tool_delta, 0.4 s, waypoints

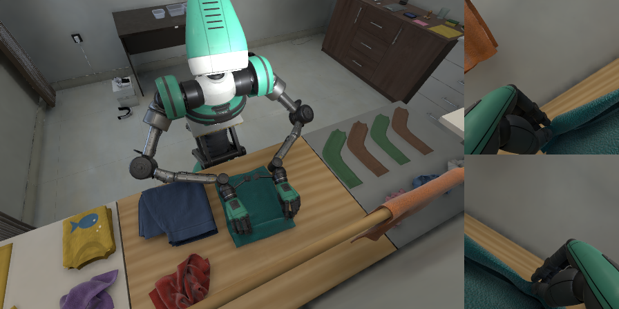R 70 887 293, 31 77 -56, 28 -63 -72, 0, tips 15 39 125, 22 52 126, 4 51 125, -12 47 122, -28 49 109. L 239 887 352, 14 77 -63, -28 64 72, 0, tips 16 -38 124, 21 -54 127, 1 -51 127, -13 -47 121, -27 -49 109. Base. Camera 1738, 1 80 61, 100 -1 0

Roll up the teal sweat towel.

R500472500488500499500t504538480i496476489m501490495r500501500l501500500 L500528499511500501500t504465482i498525489m504513493r500500500l500500500 B500500500
